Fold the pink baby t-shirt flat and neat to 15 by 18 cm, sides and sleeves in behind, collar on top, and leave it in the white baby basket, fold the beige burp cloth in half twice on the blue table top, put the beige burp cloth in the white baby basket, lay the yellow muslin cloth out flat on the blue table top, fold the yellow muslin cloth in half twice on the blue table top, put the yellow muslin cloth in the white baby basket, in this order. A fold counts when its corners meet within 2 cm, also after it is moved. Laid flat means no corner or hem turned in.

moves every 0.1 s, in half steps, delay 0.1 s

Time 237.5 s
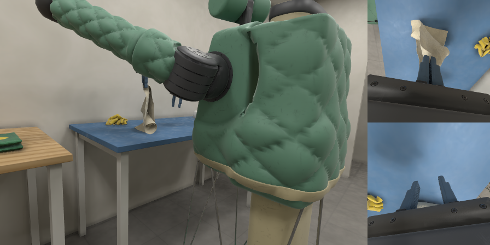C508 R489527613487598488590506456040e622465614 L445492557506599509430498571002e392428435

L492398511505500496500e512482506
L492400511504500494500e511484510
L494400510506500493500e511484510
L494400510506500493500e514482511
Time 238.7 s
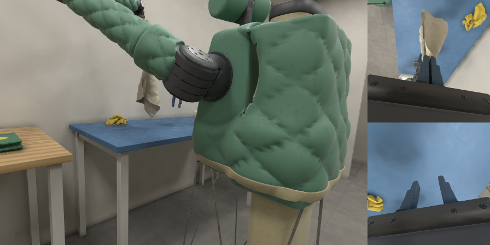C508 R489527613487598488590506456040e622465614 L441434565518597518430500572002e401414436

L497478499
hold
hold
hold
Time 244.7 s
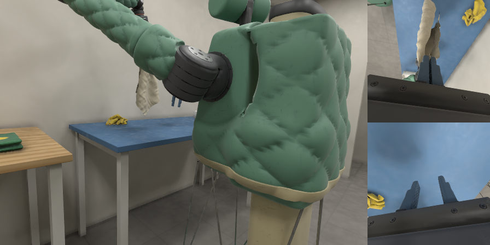C508 R488525612484597484588507454040e623466614 L440432565519596519436497577002e401414437

R492482488489506510503 L500496496504522503500
R491480486487508510500 L500498496504526505500
R489480485485508511504 L500498496505528506500e498512519
R487478486485508511500 L500496496507532506500
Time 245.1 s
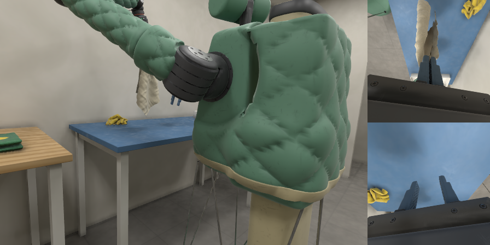C508 R486522610476594477585509449044e626468614 L440432565519597518451493587002e400416438

R487476486483510510500 L501496497507534506500
R489476485483510510500 L500498496507534506500
R489478485484508512500e498508501 L501498497508534507500
R489478485485508511503 L500496496506534508500
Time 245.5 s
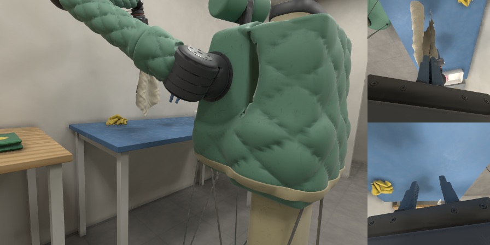C508 R483518608466588467581509442044e628469614 L440432565519596519475486596002e398419439

R489478485485508510500 L500496496505534506500
R490478487485506510500 L501496497507534506500e496516520
R490480487485506510500 L501498497507534506500
R490480487486506507500 L500498496507534506500
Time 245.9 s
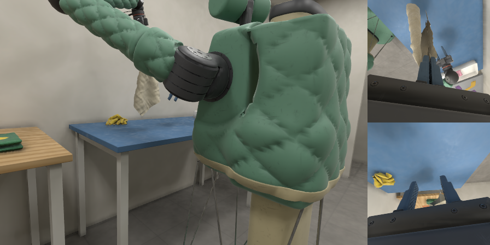C508 R480513605458580458577507436047e630471613 L440431565519596518505480598002e397422441

R490482489486508507500 L500498496508534507500
R490482489486506509500 L498498496508534507500
R492484488488504508503 L501496497505534506500
R492482488487504506500 L501496497505536506500e501514521
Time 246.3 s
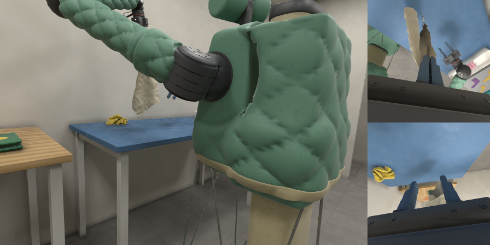C508 R478510604452573452573505432050e631473613 L440431566519596518532477592002e396425443

R493484490489504505500 L501498497507534506500
R493486490489504505500 L500498496508534507500
R493486490491504504500 L500498496508534507500
R494488492493504503500 L500496496507534506500
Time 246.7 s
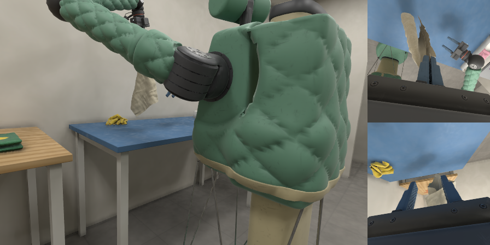C508 R477508602448568449571502430050e631475613 L440432566519596519556474579002e395427444

R496488491493502503500 L501496497507534506500
R497490493493502503500 L501496497507534506500
R497492495495502503500 L501498497506534508500e501514520
L500498496506534508500
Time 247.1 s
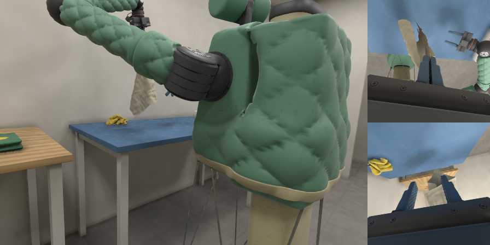C508 R476506601445564446570500429050e632476613 L440432566519597518576474560002e395430445

R500496496 L502496495507534506500
L500496496507534506500
L498498496508536507500
L501498497508534507500e501514517
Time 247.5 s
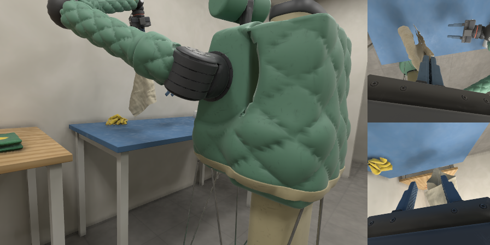C508 R476506601445564446570500429050e632476613 L440432566519596519588475540002e394433447

L501498497505534506500
R500496496 L500496496505532506500
L500496496507528506500
L500496496506526504500
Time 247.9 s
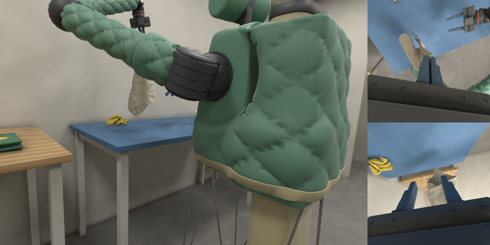C508 R476506601445564446570500429050e632476613 L441431566519596519596478516002e394434448

L500498496504524505500
L501498497504520505500
L501496497504516503500
L500496496503510501500
